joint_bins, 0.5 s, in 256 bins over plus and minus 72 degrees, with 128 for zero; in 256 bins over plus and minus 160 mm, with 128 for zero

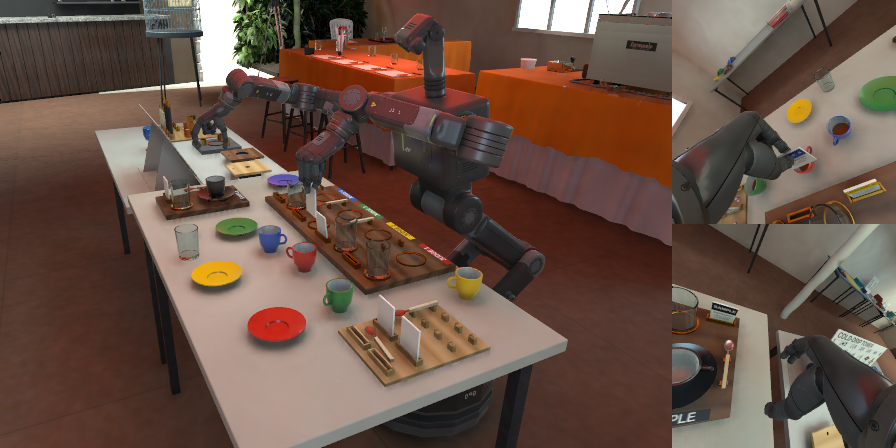R joints 100 57 -75 83 -121 83 -128, 620 -417 154, 0 0 -100, 88 -48 0, 72, tips 15 3 124, 24 90 125, 6 90 125, -10 40 66, -21 39 59. L joints 120 49 -93 110 70 -80 66, 550 195 193, 6 0 -100, -100 -6 -6, 0, tips 15 -38 124, 16 -52 126, 7 -44 66, -10 -42 59, -21 -41 54. Torso joints 187. Base. Camera 1048 1266 622, -43 -81 -40, -89 46 1

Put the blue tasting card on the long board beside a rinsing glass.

128 128 128 128 128 128 128 191 128 128 128 128 128 128 128 128 128 128 128 128 128 128 128 130 96 130 125 128 116 154 1 128 128 128 128 128 128 128 128 128 128 128 128 128 128 128 129 128 128 128
